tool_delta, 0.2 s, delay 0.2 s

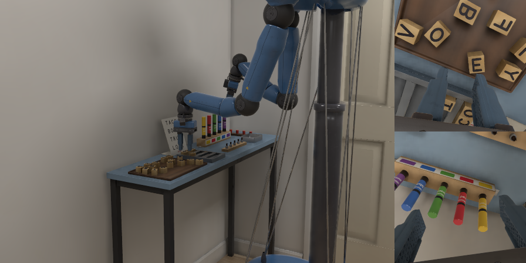R 155 308 2428, -24 95 21, -11 18 -98, 94. L -54 464 2082, 0 100 0, -96 0 29, 33. Base. Camera 531, 0 18 98, 100 0 0

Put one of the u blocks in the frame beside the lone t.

R500500500 L602521503500500458500 B500500500
